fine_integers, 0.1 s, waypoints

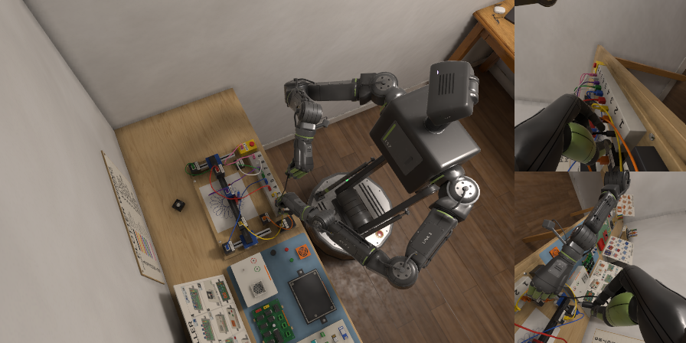R 490 -83 309, 59 0 -81, 0 100 1, 0, tips 14 39 125, 17 51 126, 6 44 68, -10 41 61, -21 40 55. L 525 -48 69, 58 -21 -79, 11 98 -17, 5, tips 15 -31 124, 16 -60 124, 6 -43 72, -10 -40 64, -22 -40 57. Base. Camera 817 263 1424, -19 -33 -92, -90 43 3
49037,-8297,30864,39,25096,64,0,1443,3945,12548,1663,5132,12554,641,4376,6758,-1011,4119,6054,-2125,3991,5490,52497,-4823,6938,743,25024,-2636,546,1515,-3093,12446,1606,-6016,12427,614,-4262,7188,-1011,-4041,6428,-2183,-3974,5679,0,0,0

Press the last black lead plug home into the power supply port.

49003,-8372,30906,40,24985,35,0,1535,4732,12317,1746,4461,12330,639,4369,6674,-962,4155,5926,-2075,3986,5493,52191,-4843,8090,684,24901,-2607,970,1479,-2948,12444,1457,-6873,12514,614,-4362,7388,-1011,-4041,6728,-2155,-3927,5902,3,-7,-3
